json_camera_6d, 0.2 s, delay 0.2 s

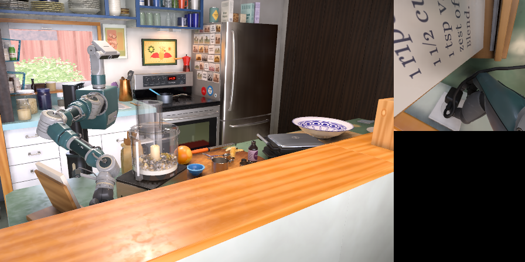R -322 291 949, 9 35 -93, -11 93 34, 21, tips 17 22 124, 14 71 125, 6 45 63, -10 43 56, -22 42 50. Base. Camera 612, 1 -96 -27
{"arm": {"position": [-0.322, 0.291, 0.949], "rotation": [-0.990, -0.076, -0.123, -0.114, 0.933, 0.342], "gripper": 0.021, "thumb": [0.017, 0.022, 0.124], "index": [0.014, 0.071, 0.125], "middle": [0.006, 0.045, 0.063], "ring": [-0.010, 0.043, 0.056], "little": [-0.022, 0.042, 0.050]}, "base": [0.000, 0.000, 0.000]}

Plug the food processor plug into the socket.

{"arm": {"position": [-0.322, 0.290, 0.934], "rotation": [-0.980, -0.122, -0.154, -0.171, 0.918, 0.358], "gripper": 0.006, "thumb": [0.018, 0.052, 0.115], "index": [0.019, 0.039, 0.114], "middle": [0.006, 0.045, 0.063], "ring": [-0.010, 0.043, 0.056], "little": [-0.022, 0.042, 0.051]}, "base": [0.000, 0.000, 0.001]}
